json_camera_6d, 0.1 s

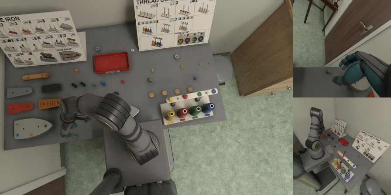R -364 160 954, 0 20 98, -59 79 -16, 33, tips 13 17 105, 18 62 106, 3 62 105. Base. Camera 1095, 0 -20 -98
{"arm": {"position": [-0.364, 0.160, 0.954], "rotation": [0.807, 0.578, -0.116, -0.590, 0.791, -0.162], "gripper": 0.033, "thumb": [0.013, 0.017, 0.105], "index": [0.018, 0.062, 0.106], "middle": [0.003, 0.062, 0.105]}, "base": [0.000, 0.000, 0.000]}

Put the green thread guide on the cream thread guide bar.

{"arm": {"position": [-0.390, 0.194, 0.996], "rotation": [0.881, 0.463, -0.094, -0.473, 0.864, -0.175], "gripper": 0.033, "thumb": [0.013, 0.017, 0.105], "index": [0.018, 0.063, 0.106], "middle": [0.003, 0.062, 0.105]}, "base": [0.000, 0.000, 0.000]}
